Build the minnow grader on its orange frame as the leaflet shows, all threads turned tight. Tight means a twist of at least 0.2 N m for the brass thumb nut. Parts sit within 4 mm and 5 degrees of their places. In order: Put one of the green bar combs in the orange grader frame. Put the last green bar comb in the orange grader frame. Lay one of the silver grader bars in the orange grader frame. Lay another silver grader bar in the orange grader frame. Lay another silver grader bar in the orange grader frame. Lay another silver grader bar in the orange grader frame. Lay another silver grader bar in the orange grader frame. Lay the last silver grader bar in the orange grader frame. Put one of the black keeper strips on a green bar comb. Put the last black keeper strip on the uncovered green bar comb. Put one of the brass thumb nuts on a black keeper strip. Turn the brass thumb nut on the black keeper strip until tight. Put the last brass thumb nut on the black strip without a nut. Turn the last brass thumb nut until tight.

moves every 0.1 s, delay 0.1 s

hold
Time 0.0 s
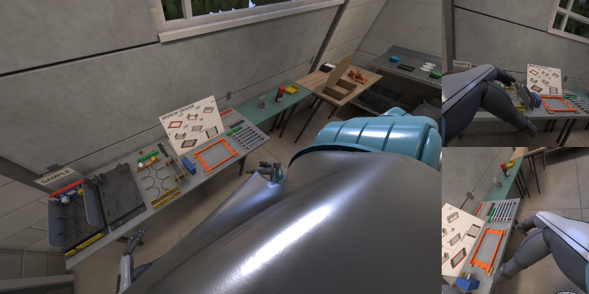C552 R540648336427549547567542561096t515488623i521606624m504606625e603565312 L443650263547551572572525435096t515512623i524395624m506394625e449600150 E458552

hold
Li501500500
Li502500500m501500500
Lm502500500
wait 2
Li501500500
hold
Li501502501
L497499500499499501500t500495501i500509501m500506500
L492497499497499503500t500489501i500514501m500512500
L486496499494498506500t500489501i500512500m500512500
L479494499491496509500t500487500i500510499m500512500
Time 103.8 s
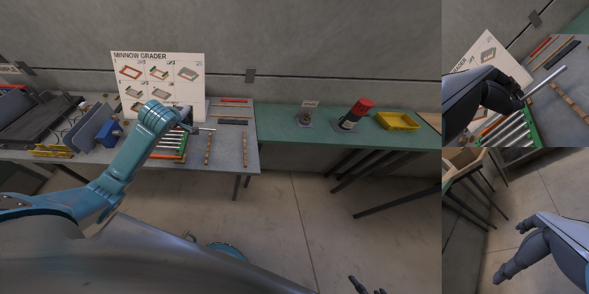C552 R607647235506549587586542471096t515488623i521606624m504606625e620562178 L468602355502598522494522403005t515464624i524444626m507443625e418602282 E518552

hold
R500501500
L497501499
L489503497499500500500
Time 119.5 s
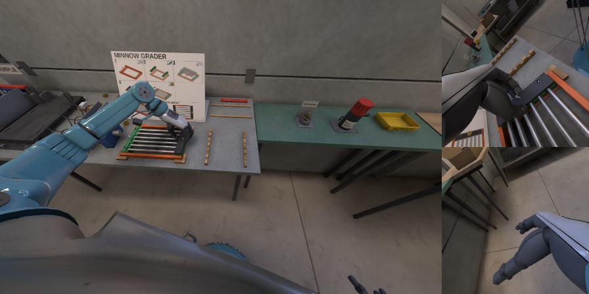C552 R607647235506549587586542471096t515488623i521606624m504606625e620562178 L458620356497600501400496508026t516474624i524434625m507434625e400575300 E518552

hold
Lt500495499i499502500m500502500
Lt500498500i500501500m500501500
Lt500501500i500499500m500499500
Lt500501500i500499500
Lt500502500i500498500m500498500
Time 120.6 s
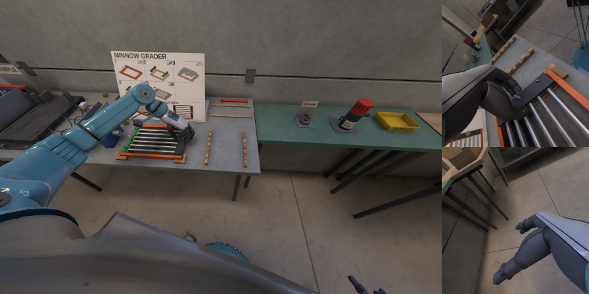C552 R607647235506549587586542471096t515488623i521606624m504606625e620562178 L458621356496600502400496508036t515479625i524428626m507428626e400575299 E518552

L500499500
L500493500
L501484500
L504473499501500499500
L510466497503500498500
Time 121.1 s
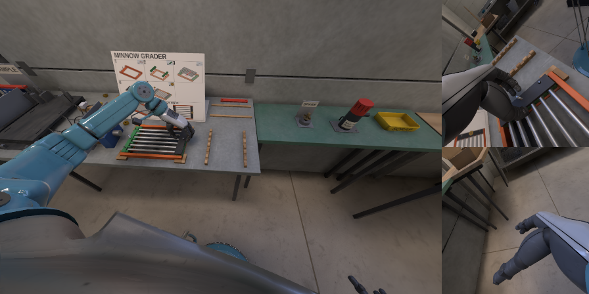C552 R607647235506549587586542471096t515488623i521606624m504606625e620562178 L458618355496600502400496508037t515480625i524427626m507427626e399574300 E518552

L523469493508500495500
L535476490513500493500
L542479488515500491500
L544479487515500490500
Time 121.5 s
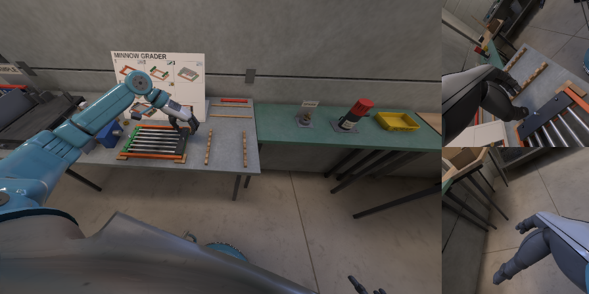C552 R607647235506549587586542471096t515488623i521606624m504606625e620562178 L467605353503599513400502508037t515480625i524427626m507427626e398573299 E518552

L542481488514500491500
L537482490513500492500
L528487492509500493500
L519492494506500495500
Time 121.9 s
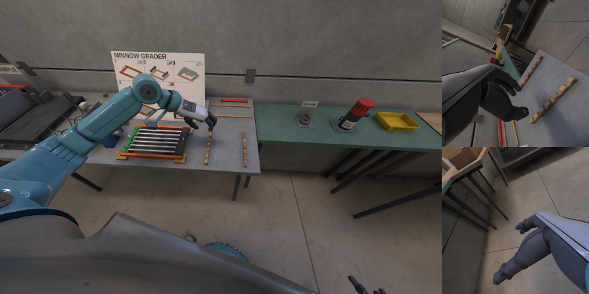C552 R606647235506549587586542471096t515488623i521606624m504606625e620562178 L485597349515593534401512509037t515480625i524427626m507427626e400576299 E518552

L510496497
hold
hold
hold
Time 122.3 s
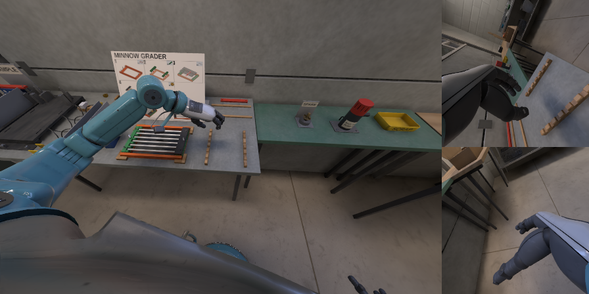C552 R606647235506549587586542471096t515488623i521606624m504606625e620562178 L491594348519590539402516510037t515480625i524427626m507427626e402578299 E518552

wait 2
B500504500
B501511500
B502518500
B502525500
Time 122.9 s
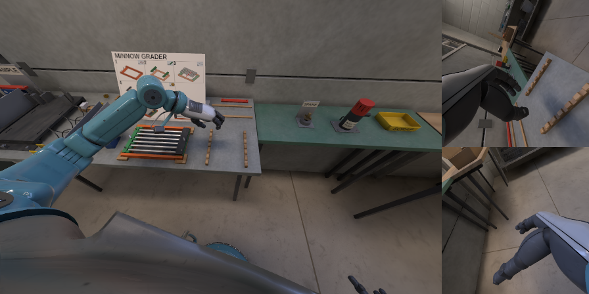C552 R606647235505549587586542471096t515488623i521606624m504606625e620562178 L490594348518590539402516510037t515480625i524427626m507427626e401578299 E518552

B502532500
B503539499
B504545499
B504551499
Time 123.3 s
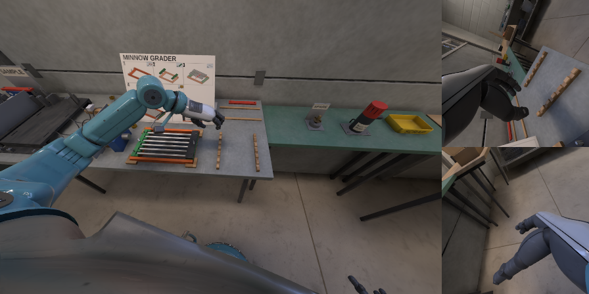C552 R606647235505549587586542471096t515488623i521606624m504606625e620562178 L490594348518590539402516510037t515480625i524427626m507427626e401578299 E518552

B504555500
B505559500
B505563499
B505567499
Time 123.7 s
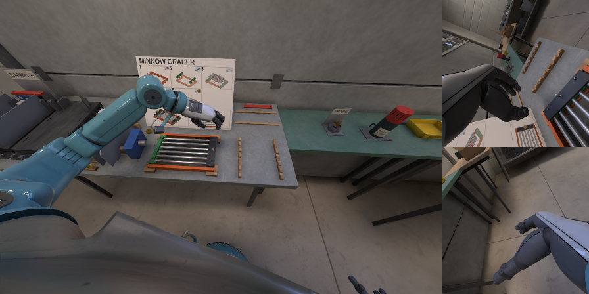C552 R606647235506549587586542471096t515488623i521606624m504606625e620562178 L491594348519590539402516510037t515480625i524427626m507427626e402578299 E518552

B505569499
B506570500
B506571500
B506571499
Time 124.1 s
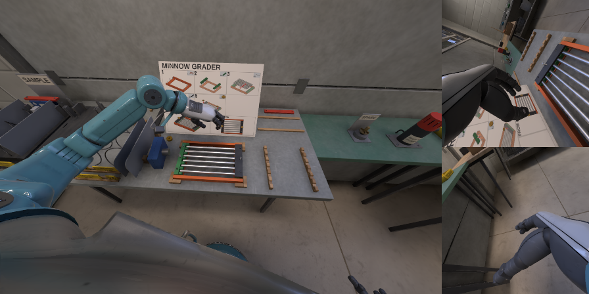C552 R607647235506549587586542471096t515488623i521606624m504606625e620562178 L491594348519590539402516510037t515480625i524427626m507427626e402578299 E518552

B505570499
B505568499
B505565499
B505562499
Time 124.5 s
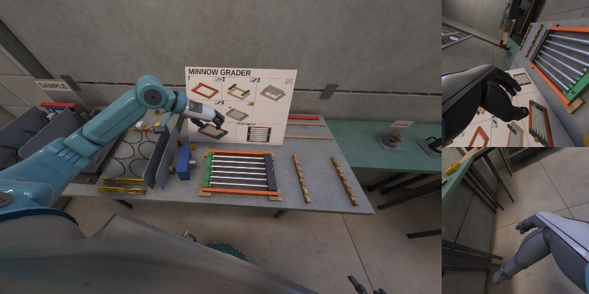C552 R607647235506549587586542471096t515488623i521606624m504606625e620562178 L491594348519590539402516510037t515480625i524427626m507427626e402578299 E519552

B505559500
B504555500
B504550500
B503544499
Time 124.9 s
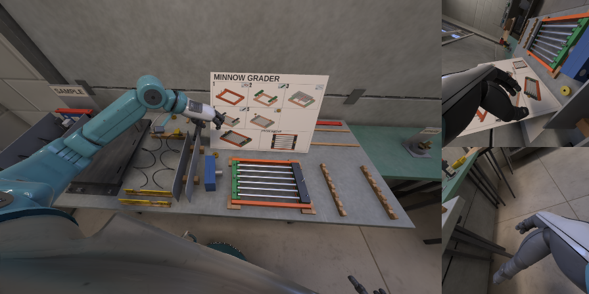C552 R607647235506549587586542471096t515488623i521606624m504606625e620562178 L491594348519590538402516510037t515480625i524427626m507427626e402578299 E519552

B503537499
B502530500
B502524500
B502517500
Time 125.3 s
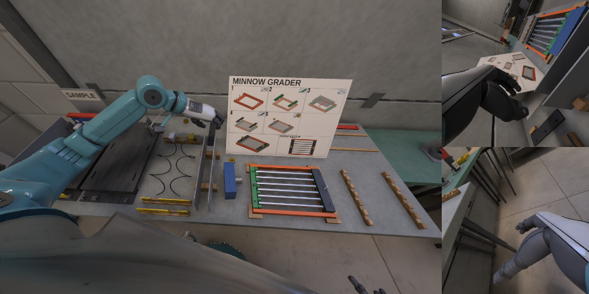C552 R607647235506549587586542471096t515488623i521606624m504606625e620562178 L491594348519590538402516510037t515480625i524427626m507427626e402578299 E519552

B501510500
hold
hold
hold
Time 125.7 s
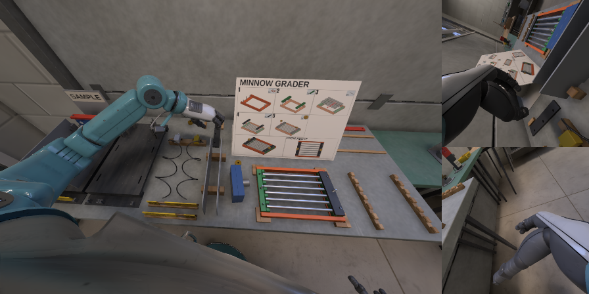C552 R607647235506549587586542471096t515488623i521606624m504606625e620562178 L491594348519590538402516510037t515480625i524427626m507427626e402578299 E519552

hold
hold
hold
hold
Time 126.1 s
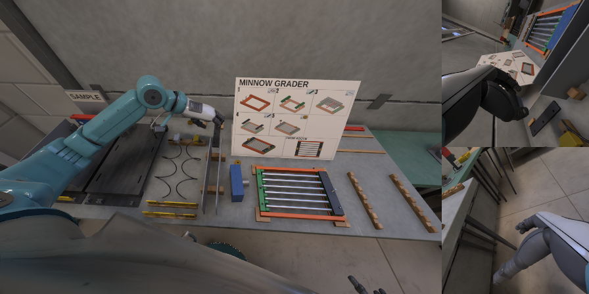C552 R607647235506549587586542471096t515488623i521606624m504606625e620562178 L491594348519590539402516510037t515480625i524427626m507427626e402578299 E518552

L501504505498500501500m500499500
L502510511495500503500
L505516518490500504500
L506521524487500506500
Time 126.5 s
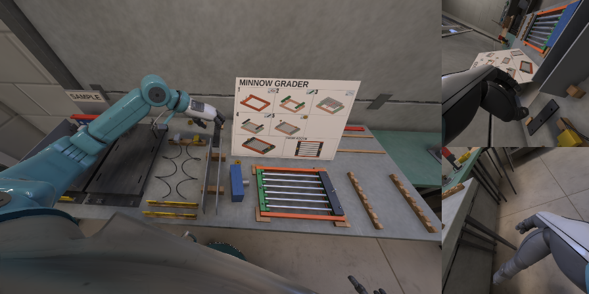C552 R607647235506549587586542471096t515488623i521606624m504606625e620562178 L491597351516593534401514509038t515480624i524427626m507427626e404578300 E518552

L507525529486500507500
L507527530485499507500
L507526529486499507500
L506524526487500507500
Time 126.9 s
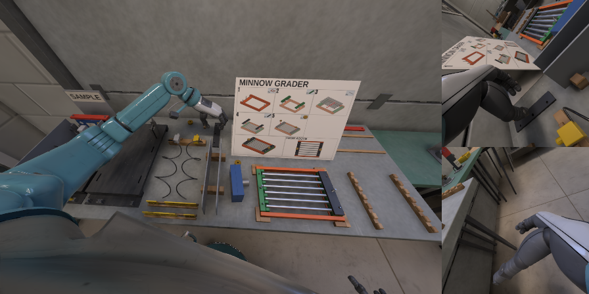C552 R607647235506549587586542471096t515488623i521606624m504606625e620562178 L494608362507599513400506506038t515480625i524427626m507426626e417578309 E518552

L505518520491500505500
L503512513494499504500
L501506506
hold
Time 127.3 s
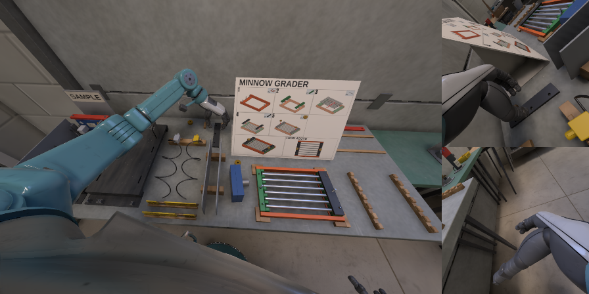C552 R606647235506549587586542471096t515488623i521606624m504606625e620562178 L495615369500600500400500506038t515480625i524427626m507426626e431574315 E518552

L499500500500500500500
L499500500
hold
L500501501
L500509501
